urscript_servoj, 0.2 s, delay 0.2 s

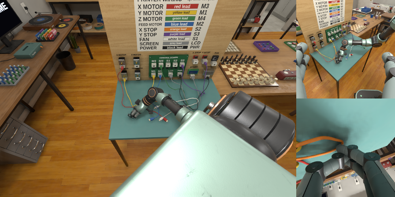R joints 2 25 81 66 -69 -139, 500 -267 22, 33 59 -74, -63 71 30, 0, tips 0 2 142, 12 -7 142, -12 -3 145. L joints -15 146 117 45 66 147, 430 127 554, 0 -96 -29, -100 0 0, 126, tips 0 75 145, 12 -74 147, -12 -74 147. Torso joints 791. Base. Camera 108 -52 746, 45 -42 -78, -68 -73 0
servoj([0.0430, 0.4372, 1.4206, 1.1544, -1.2077, -2.4232]) # right
rq_move(255) # right
set_thumb([0.000, 0.002, 0.142]) # right
set_index([0.012, -0.007, 0.142]) # right
set_middle([-0.012, -0.003, 0.145]) # right
servoj([-0.2573, 2.5535, 2.0376, 0.7783, 1.1491, 2.5735]) # left
rq_move(0) # left
set_thumb([0.000, 0.075, 0.145]) # left
set_index([0.012, -0.074, 0.147]) # left
set_middle([-0.012, -0.074, 0.147]) # left
set_torso([0.791])
set_base([0.000, 0.000, 0.0000])

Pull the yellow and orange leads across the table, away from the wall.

servoj([0.0108, 0.4229, 1.4657, 1.1305, -1.1926, -2.3902]) # right
set_thumb([0.000, 0.024, 0.126]) # right
set_index([0.012, -0.022, 0.133]) # right
set_middle([-0.012, -0.023, 0.132]) # right
servoj([-0.2581, 2.5538, 2.0366, 0.7786, 1.1497, 2.5735]) # left
set_base([0.000, 0.000, -0.0001])
